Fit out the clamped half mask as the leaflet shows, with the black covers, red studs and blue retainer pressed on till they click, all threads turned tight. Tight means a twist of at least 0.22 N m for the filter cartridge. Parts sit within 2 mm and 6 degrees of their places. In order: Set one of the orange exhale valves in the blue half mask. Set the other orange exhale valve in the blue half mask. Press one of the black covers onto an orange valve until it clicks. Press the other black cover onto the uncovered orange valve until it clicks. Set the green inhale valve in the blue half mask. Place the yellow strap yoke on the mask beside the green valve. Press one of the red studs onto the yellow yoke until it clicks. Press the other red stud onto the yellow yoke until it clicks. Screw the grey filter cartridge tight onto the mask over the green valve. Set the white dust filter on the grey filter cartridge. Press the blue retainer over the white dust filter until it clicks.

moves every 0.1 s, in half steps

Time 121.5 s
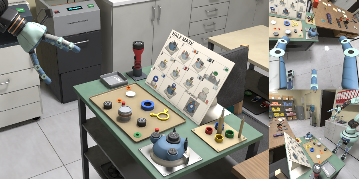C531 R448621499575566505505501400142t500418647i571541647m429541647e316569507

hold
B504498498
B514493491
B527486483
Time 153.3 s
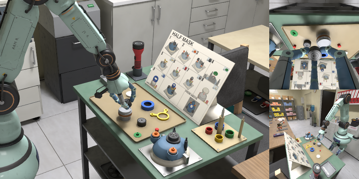C531 R499695550534593516494486599032t500478645i521514646m480512646e426571520

R564482410490502499500i465476473
R565484408487502508500
R566488411485502518500
R566492411484502526500
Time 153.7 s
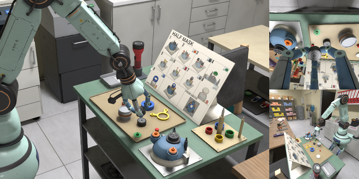C531 R513691531529595508495493600032t500477646i522513646m480513646e432573516

R561498418487502531500
R556502427490502535500
R546508444494500530500
R531514460496500522500
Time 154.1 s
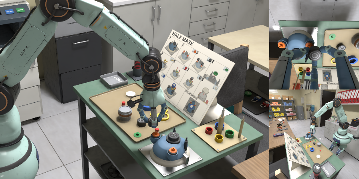C531 R523691516508600502496499600032t500477646i522513646m480513646e448582513

R517512476498500512500
R505506491499500504500
Ri464478472
hold
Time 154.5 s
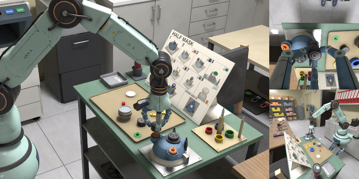C531 R526693512500600500496500600032t500477646i522513646m480513646e452585512

hold
R502508501499500502500
R503518499501500504500
R503522499
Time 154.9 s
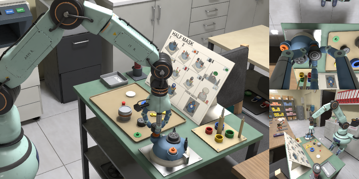C531 R526694512499600500496500600032t500478646i522513646m480513646e454586512

R500520500
R497518501
R500516500i464477472m533478475
R500512500
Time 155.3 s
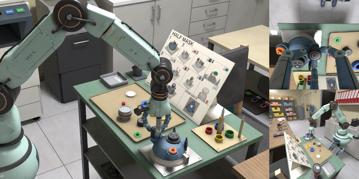C531 R526699512498600501496499600032t500478646i522513646m480513646e455588512

R500510500
R500508500
R500506500
R500504500
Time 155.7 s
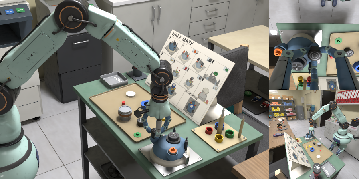C531 R526701512498600501496499600032t500477646i522513646m480512646e456589512

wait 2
R500506500
R500512500
R500516500
R500520500
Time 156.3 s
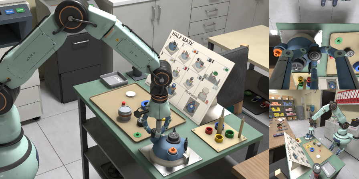C531 R526701512499600501496499600031t500477646i521513645m480512645e456589512

R500524500
R500526500t500529483i464479474m534480474
R500526500
hold
hold
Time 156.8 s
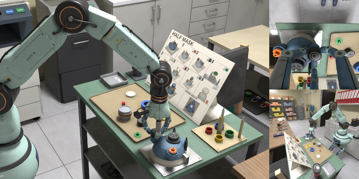C531 R526702512499600500496499600031t500477645i521513645m481512645e457589512

R500506500
R500492500
R500490500
hold
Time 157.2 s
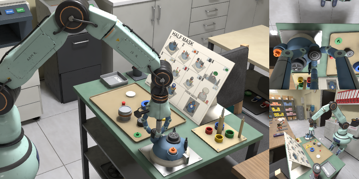C531 R526701512498600501496499600032t500477645i521513646m480512645e456589512

hold
Rt500523489i471483482m527484483
Rt500508497i489494496m510494496
Rt500499500i501500500m499500500
Rt500497500i502501500m498501500
Rt500496499i504502499m496502499
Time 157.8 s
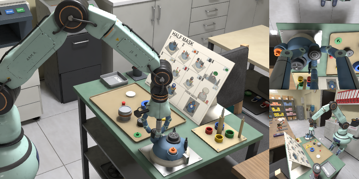C531 R526700512498600501496499600037t500474646i524514647m478513646e456588512

Rt500494500i504502499m495503500
Ri504502500m495503501
hold
Rt500498501
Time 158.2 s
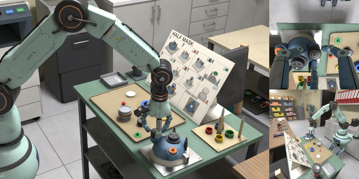C531 R526700512498600501496499600049t500468646i528517646m473516646e456588512

Rm499500500
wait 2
R500486500
R499470502501500498500
R496460511501498490500
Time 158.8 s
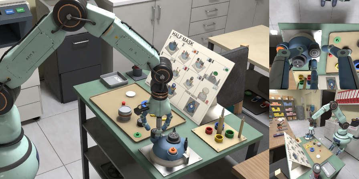C531 R526697512499600501496499600049t500468647i528517646m472516646e454587512

R490462522501494479500
R485476535502492471500
R482492549503490467500
R478504560504484470500
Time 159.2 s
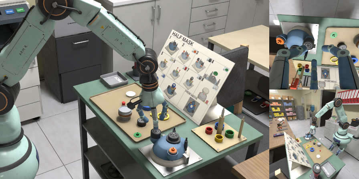C531 R524692520518598503490499600049t500468647i528517646m472516646e443579514

R475510570503478473500
R473520582500474483500
R472530590498470495500
R477538583495472509500
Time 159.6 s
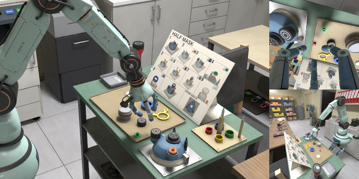C531 R518696537530595508472501596049t500468647i528517646m472516646e438577519

R482542574493474521500
R488540557490480528500
R491540542489486530500
R495538526490490528500
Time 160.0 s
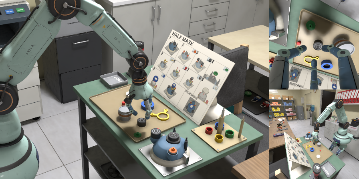C531 R515705549511599504457501590049t500468647i528517646m472516646e447584527

R497534514492494523500
R498520506495496513500
R499506502
hold
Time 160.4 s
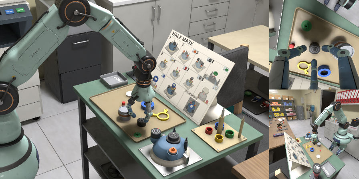C531 R514710551500600500454500589049t500468647i528517646m472516646e453590529

hold
R502514501
R501528503
R499530502
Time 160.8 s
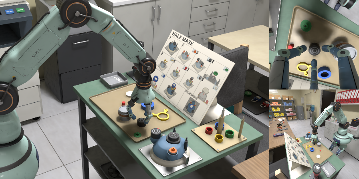C531 R514713551500600500454500589049t500468647i528517646m472516646e454591530

R498526499
R500520500
R500514500
R500508500
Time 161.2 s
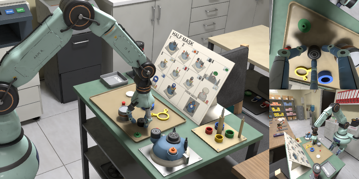C531 R514717552500600500454500589049t500468647i528517646m472516646e456594531

hold
hold
Rt500505500i496498500m504498500
hold
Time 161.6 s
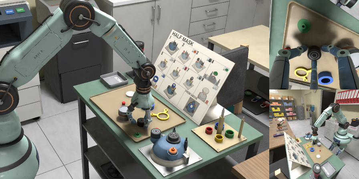C531 R514717551500600500454500589045t500470647i527516646m474515646e456594531

Rt500505500i496498500m504498500
Rt500505500i496498500m504498500
Rt500505500i497498500m504498500
Rt500505500i496497500m504498500
Rt500505498i494496498m506496498
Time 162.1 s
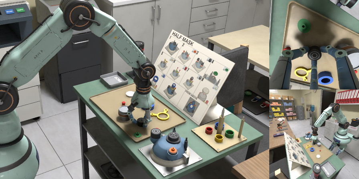C531 R514717551500600500454500589036t500475647i523514647m478513647e456594531

Rt500517492i479487489m521488489
Rt500527484i467481477m533481477
Rt500530483i464479473m536479473
hold
